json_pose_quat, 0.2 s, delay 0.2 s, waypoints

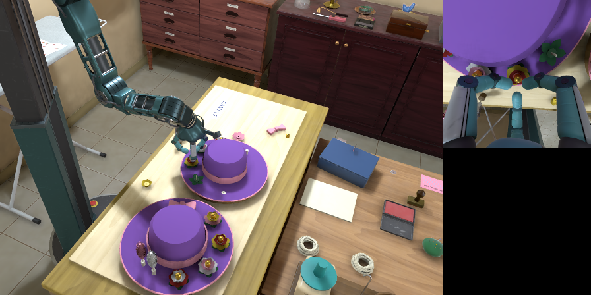R 419 -207 83, 0 0 -100, -83 -56 0, 20, tips 0 -18 136, 16 9 136, -16 9 136. Base. Camera 351 -1162 1001, 13 72 -68, 99 -13 5
{"arm": {"position": [0.419, -0.207, 0.083], "rotation": [0.000, -0.882, 0.471, -0.002], "gripper": 0.020, "thumb": [0.000, -0.018, 0.136], "index": [0.016, 0.009, 0.136], "middle": [-0.016, 0.009, 0.136]}, "base": [0.000, 0.000, 0.000]}

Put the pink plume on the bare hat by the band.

{"arm": {"position": [0.419, -0.127, 0.113], "rotation": [0.000, -0.882, 0.471, -0.001], "thumb": [0.000, -0.019, 0.136]}, "base": [0.000, 0.000, -0.001]}
